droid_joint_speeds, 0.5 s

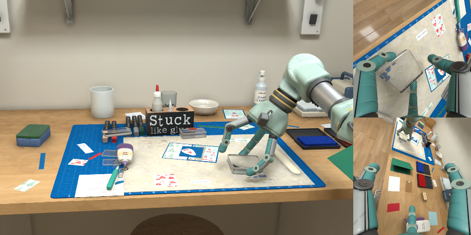R joints 37 46 -60 129 -138 49 -105, 408 -19 232, 30 81 -51, 95 -32 5, 142, tips 0 -82 147, 71 41 147, -71 41 147. L joints 16 17 10 88 122 118 30, 443 514 45, 3 54 -84, 5 84 54, 78, tips 0 46 146, 44 -21 146, -42 -20 146. Torso joints 437. Camera -441 781 446, 94 -12 -32, -12 -99 2

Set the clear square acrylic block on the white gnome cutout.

[0.00, 0.00, 0.00, 0.00, 0.00, 0.00, 0.00, 0.00, 0.000, 0.000, 0.000, 0.000, 0.000, 0.000, 0.000, 0.000, 0.000, 0.33, 0.12, 0.07, -0.51, 0.36, -0.53, -0.11, 0.55, 0.000, 0.000, 0.000, 0.000, 0.000, 0.000, 0.000, 0.000, 0.000, 0.000]
